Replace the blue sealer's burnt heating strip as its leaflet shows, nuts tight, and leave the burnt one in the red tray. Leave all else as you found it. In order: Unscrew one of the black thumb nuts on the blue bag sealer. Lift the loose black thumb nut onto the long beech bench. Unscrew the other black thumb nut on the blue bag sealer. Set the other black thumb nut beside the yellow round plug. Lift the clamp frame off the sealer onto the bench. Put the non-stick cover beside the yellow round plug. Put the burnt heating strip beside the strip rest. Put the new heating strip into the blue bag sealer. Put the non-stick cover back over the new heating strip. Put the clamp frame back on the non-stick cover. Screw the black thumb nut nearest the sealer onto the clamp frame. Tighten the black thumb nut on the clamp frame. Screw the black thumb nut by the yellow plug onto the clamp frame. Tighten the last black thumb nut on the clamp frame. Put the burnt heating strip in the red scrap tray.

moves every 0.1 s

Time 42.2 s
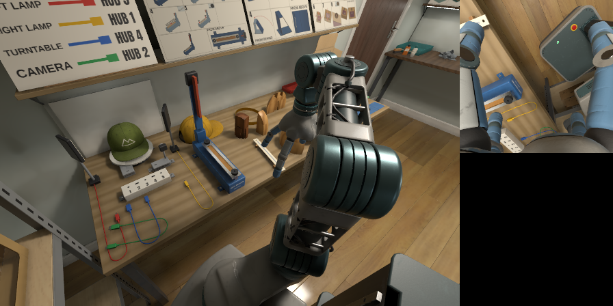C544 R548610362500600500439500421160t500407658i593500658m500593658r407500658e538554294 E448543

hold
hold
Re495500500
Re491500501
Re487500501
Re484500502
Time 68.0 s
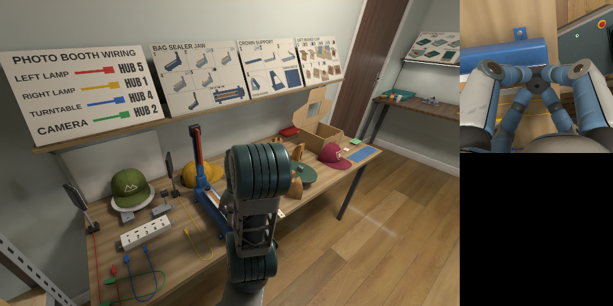C533 R505664378500600500468500405025t500478657i523500658m500522658r479500657e512557320 E448533

R500500500500503500500t500496500i504500500m500504500r496500500
R500500500500523500500t500494499i506500499m500506499r494500499
R500500500500545500500t500494500i506500500m500506499r494500500
R500500500500556500500t500497501i503500500m500503500
R500500500500558500500t500499501
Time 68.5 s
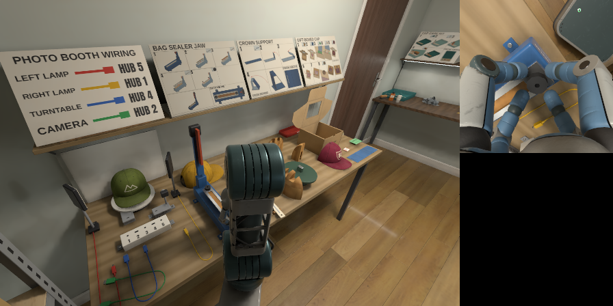C533 R505664378500600500418500443038t500472657i529500657m500529657r472500657e510557320 E448533

R500500499500558500500
R500500499500557500500
R500500500500557500500
R500500501499557500500
R500500500499556500500
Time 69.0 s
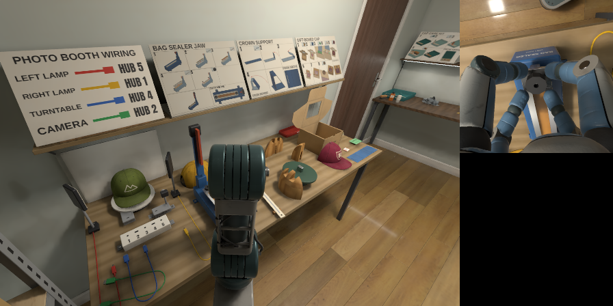C533 R505664378500600500410500543037t500472658i529500657m500528658r472500657e503558319 E448533

R500500500500555500500
R500500500500556500500
R500500500500557500500
R500500500500557500500
R500499500500557500500
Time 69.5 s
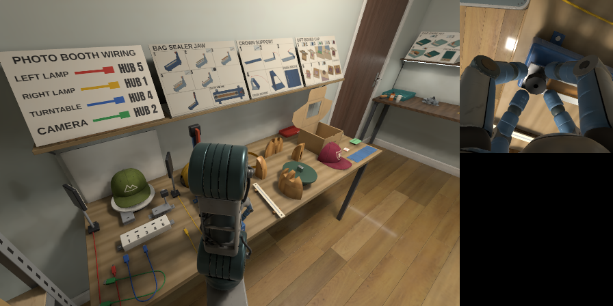C533 R505664378500600500492500600037t500472658i529500657m500528658r472500657e496557320 E448533

R500499500499557500500
R500500500499557500500
R500500500500557500500
R500500500500558500500
R500500500500558500500
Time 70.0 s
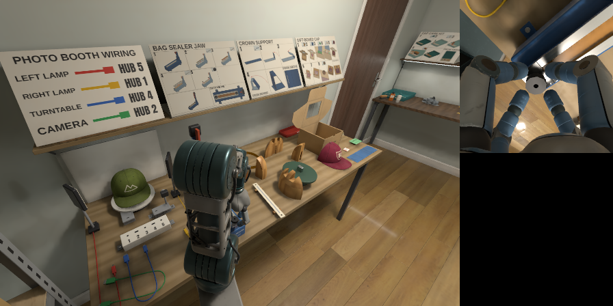C533 R505664378499600500583501556037t500472658i529500657m500528658r472500657e490557321 E448533

R500500500500557500500
R500500500500557500500
R499500499500557500500
R499500500500557500500
R500500500500557500500
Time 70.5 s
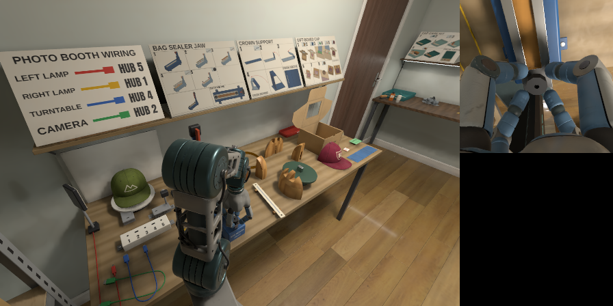C533 R505664378499600500590501456037t500472658i529500657m500528658r472500657e485558322 E448533

R500500500499557500500
R500500500499557500500
R500500500500558500500
R500500500500555499500
R500499500500536499500
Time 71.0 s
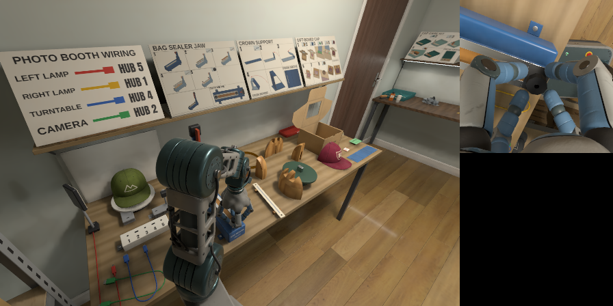C533 R505664378500600500511500401037t500472658i529500657m500528658r472500657e482558323 E448533

R500500500500514500500
hold
R500500500500500500500
hold
hold
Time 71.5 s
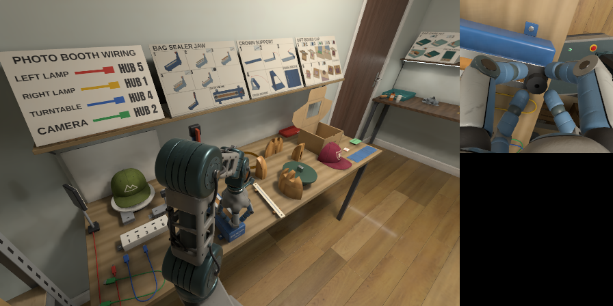C533 R505664378500600500505500400037t500472658i529500657m500528658r472500657e482558323 E448533

Rt500505500i495500500m500494500r505500500
hold
Rt500505500i495500500m500494500
R500500500500496500500t500505500i495500500m500494500r505500500
R500500500500476500500t500505500i495500500m500494500r505500500
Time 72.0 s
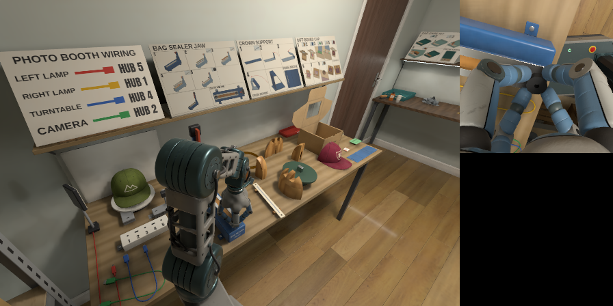C533 R505664378500600500511500401025t500478658i523500658m500522658r477500657e482558323 E448533

R500500500500455500500t500503500i500500499m500500499r505500500
R500500500500445500500t500504498i494500497m500493497r504500498
R500500500500443500500t500509495i486500493m500484492r513500493
R501500500500443500500t500514492i477500488m500476487r520500488
R501500500500442500500t500515492i477500488m500475486r522500488e509498498
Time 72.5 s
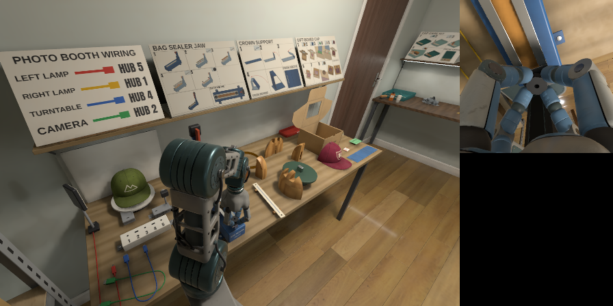C533 R505664378500600499590500456022t500480657i522500657m500521658r479500657e484558323 E448533

R500499501501442500500t500514493m500476487
R500499501500443501500r521500489
R500499501500443501500
R500499501500442500500
R500499501501442500500
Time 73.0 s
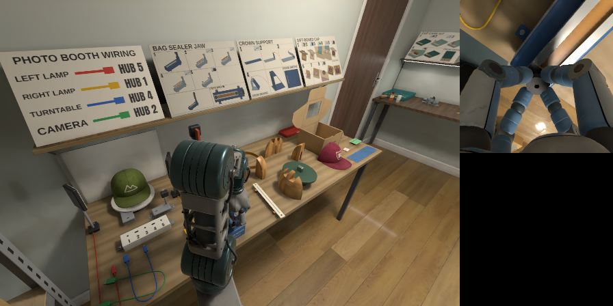C533 R505664378500600500582500557021t500480657i521500657m500521658r479500657e488558322 E448533

R500499501500443500500
R500499501500443501500
R500499501500442501500
R500499501500442500500
R499499501500442500500
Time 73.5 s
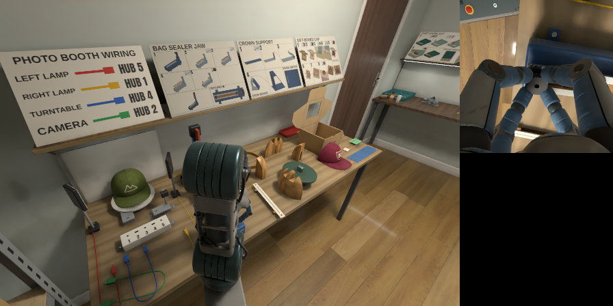C533 R505664378500600500491500600021t500480657i521500657m500521658r479500657e494557320 E448533

R499499501500443500500
R499499501500443501500
R499499501500442500500
R499499500501442500500
R499499500501442500500
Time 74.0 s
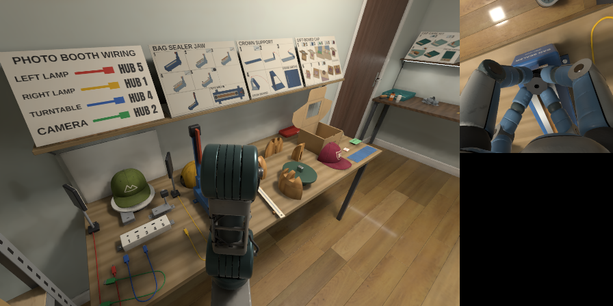C533 R505664378500600500409500541021t500480657i521500657m500521658r479500657e500557319 E448533

R499499500500443500500
R499499500500443500500
R499499500500442500500
R499499500500442500500
R499499500500443500500
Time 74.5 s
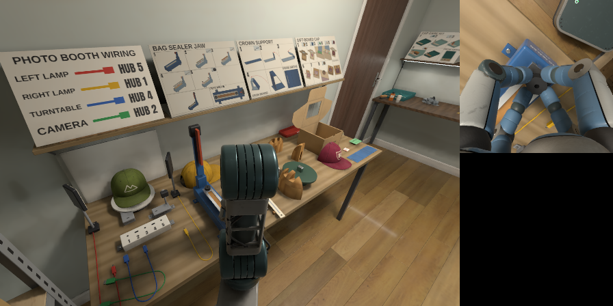C533 R505664378500600500419500441021t500480657i522500657m500521658r479500657e507557319 E448533

R499499500500443500500
R500499500500446501500
R500499499500466501500
R500499499501487500500
Rt500511494i482501491m500479489r518501490
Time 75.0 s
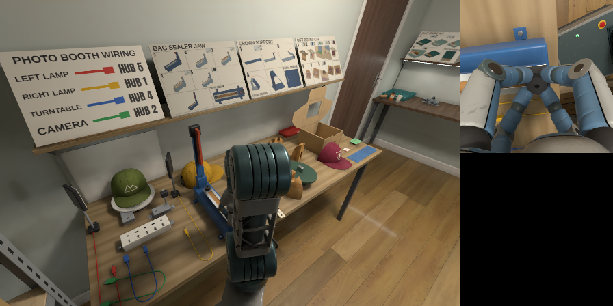C533 R505664378500600500469500405021t500480657i522500657m500521658r479500657e512557319 E448533

Rt500510496i484501493m501481491r516501492
Rt500511494i482501491m501479489r518501490
Rt500506498i490501496m500489495r509501496
R500500500t500501500i499500500m500501500r501500500e505500501
Rt500498500i502500500m500502500r498500500e507500502
Rt500496500i504500500m500504500r496500500
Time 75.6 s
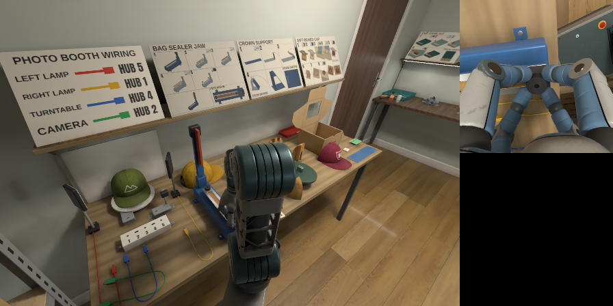C533 R505664378500600500469500405026t500478657i524500658m500523658r477500657e514558320 E448533

R500500500500513500500t500494499i506500499m500506499r494500499
R500500500500535500500t500494500i506500500m500506500r494500500
R500500500500551500500i503500500m500504500r496500500
R499500500500557500500
R500500500499558500500
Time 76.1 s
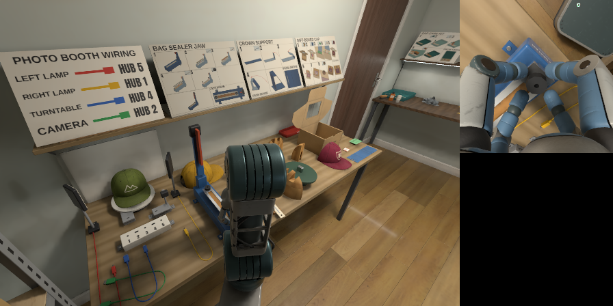C533 R505664378500600500412500452038t500472657i529500657m500529658r471500657e510557319 E448533

R500500500499557500500
R500500500500557500500
R500500500500557500500
R500499500500557500500
R500500500500556500500
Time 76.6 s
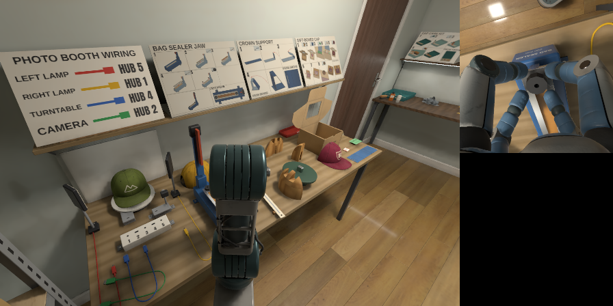C533 R505664378500600500415500553038t500472657i529500657m500529658r471500657e503558319 E448533

R499500500500555500500
R500500500499556500500
R500500500499557500500
R500500500500557500500
R500500500500557500500
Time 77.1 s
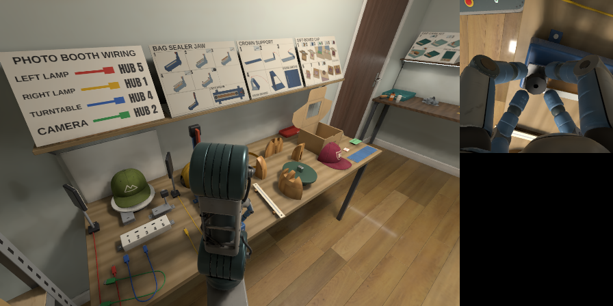C533 R505664378500600500502500600038t500472657i529500657m500529658r471500657e496557320 E448533

R500500500500557500500
R500500500500557500500
R500499500500557500500
R500499500500557500500
R500500500500557500500
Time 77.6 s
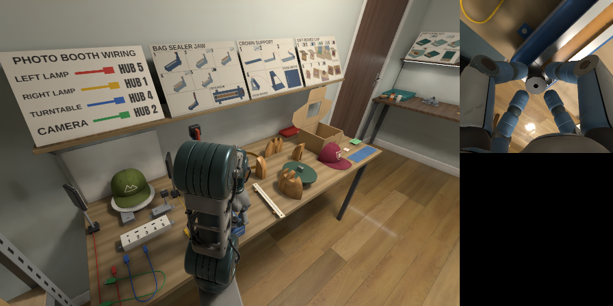C533 R505664378499600500588500548038t500472657i529500657m500529658r471500657e490557321 E448533

R500500500500557500500
R500500500500557500500
R500500500499557500500
R500500500499558500500
R500500500500558500500
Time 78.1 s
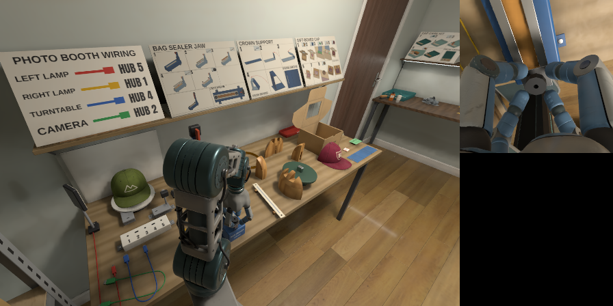C533 R505664378499600499585500447038t500472657i529500657m500529658r471500657e486558323 E448533

R500500499500557500500
R500500500500557499500
R499500500500557499500
R499500500500547500500
R500499500500525500500
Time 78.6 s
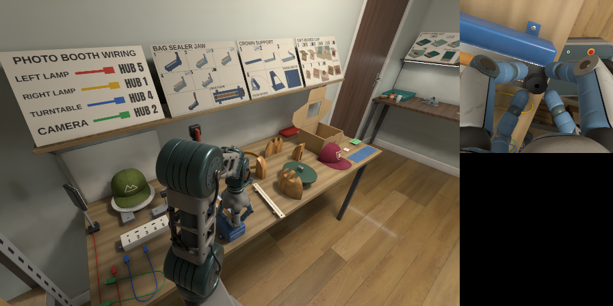C533 R505664378499600500507500400038t500472657i529500657m500529658r471500657e483558323 E448533

hold
R500500500
hold
Rt500504500i496500500m500495500r504500500
hold
Rt500504500i496500500m500495500r504500500
